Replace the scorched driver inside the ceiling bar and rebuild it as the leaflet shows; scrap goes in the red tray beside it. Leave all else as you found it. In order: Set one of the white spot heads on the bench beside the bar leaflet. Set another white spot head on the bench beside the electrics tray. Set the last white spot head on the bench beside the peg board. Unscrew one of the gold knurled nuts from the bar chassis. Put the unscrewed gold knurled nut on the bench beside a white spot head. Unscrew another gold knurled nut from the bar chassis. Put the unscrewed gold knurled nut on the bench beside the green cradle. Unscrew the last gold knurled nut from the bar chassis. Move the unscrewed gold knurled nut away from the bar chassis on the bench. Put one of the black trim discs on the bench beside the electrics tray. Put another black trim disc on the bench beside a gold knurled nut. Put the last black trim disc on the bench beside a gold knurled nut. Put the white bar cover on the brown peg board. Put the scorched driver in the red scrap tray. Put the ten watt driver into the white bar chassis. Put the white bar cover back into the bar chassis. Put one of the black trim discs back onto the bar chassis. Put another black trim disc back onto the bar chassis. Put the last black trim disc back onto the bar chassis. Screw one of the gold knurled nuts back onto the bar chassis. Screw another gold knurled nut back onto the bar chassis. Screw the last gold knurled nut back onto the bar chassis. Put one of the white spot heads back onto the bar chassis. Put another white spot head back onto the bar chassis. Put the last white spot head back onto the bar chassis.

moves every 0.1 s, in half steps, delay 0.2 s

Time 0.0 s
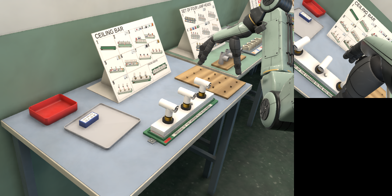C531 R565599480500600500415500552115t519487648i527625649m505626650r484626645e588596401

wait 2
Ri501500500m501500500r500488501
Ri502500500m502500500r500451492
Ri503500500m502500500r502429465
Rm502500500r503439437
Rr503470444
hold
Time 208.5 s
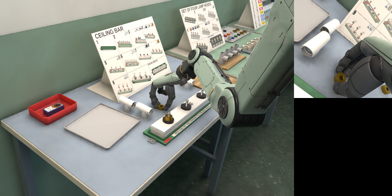C531 R519654496500600500416500554020t520534649i531573651m508574650r487549580e559593398

Rt500507498i499496498m500498498r500500499
Rt501513497i499494499m499497498r500500496
Rt501511497
Rt501510498r500500496
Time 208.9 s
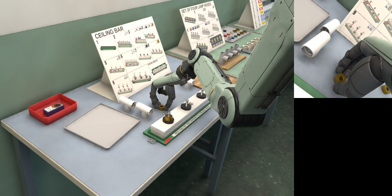C531 R519654496500600500416500554020t519533649i531571650m508573650r487549580e559593398

Rr500500497
Rt501510498m500496498r500500497
Ri499494498r500500497
Rr500501497
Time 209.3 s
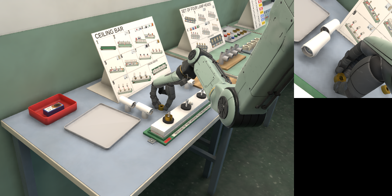C531 R519654496500600500416500554018t519535649i531571651m508573650r487549574e559593398

Rt501511498r500501497
R499502502t501511497r500501497
Rr500501497
Rt502513497
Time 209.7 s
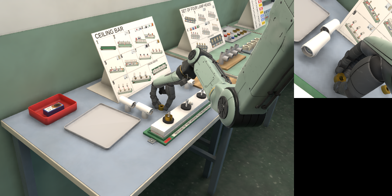C531 R519654496500600500416500554017t519535649i531570650m508572650r487550571e559593398

Rt502513497i498494498m500495498r500501498
R502488501500504500500r500501499
R503468499500510500500
R509444495500516500500
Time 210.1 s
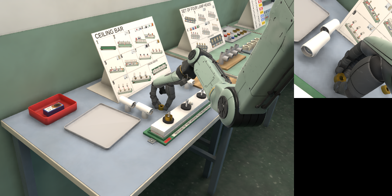C531 R519654496500600500416500555017t519535649i531570650m508572649r487551568e559592399

R519426487500522500500
R536426479500528500500
R556440469498530499500
R570454464498528499500
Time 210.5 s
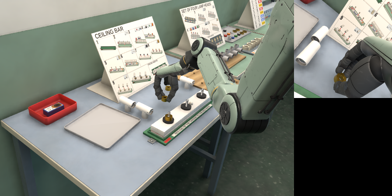C531 R522640494500600501425499566017t519535649i531571650m508572649r487551567e559594394

R578464461498528499500
R567480465498524499500
R544500476498518499500
R523510489498510499500
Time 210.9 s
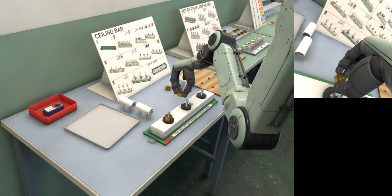C531 R538631486499600500441499581017t519535649i531571650m508572649r487551567e562597383

R511508496499504497500
R503502499
hold
hold
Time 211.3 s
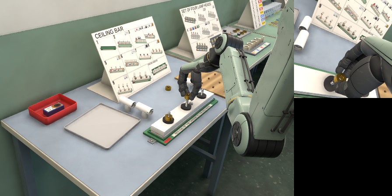C531 R542632484500600500447500585017t519535649i531571650m508572649r487551567e563598378

hold
R499508502
R498516504
R497522501
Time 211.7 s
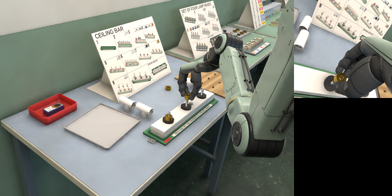C531 R542632484500600500447500585017t519535649i531571650m508572649r487551567e563598378

R498524499
R501526498
R500528500
R500518500
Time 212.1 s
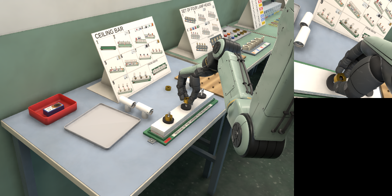C531 R542637484500600500447500585017t519535649i531571650m508572649r487551567e563599378

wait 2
Rt501510497i499495498m500497499
Rt500503499i500498499m500499499
Rt500499500i500501500m500501500
hold
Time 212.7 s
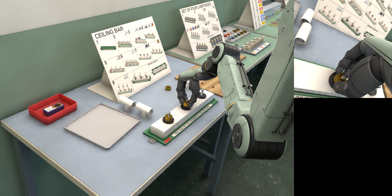C531 R542640484500600500447500585018t519535648i531571650m508572650r487551567e563599377

Rt500499500i500501500m500501500
R496502500i500501500m500501500
R478502499t500497500i500503500m500503500
R465500495t501495500i500507500m500508500r500499503
R483500475t501496500i500508500m500507500r500497507
R516500461t501498500m500504500r500497508
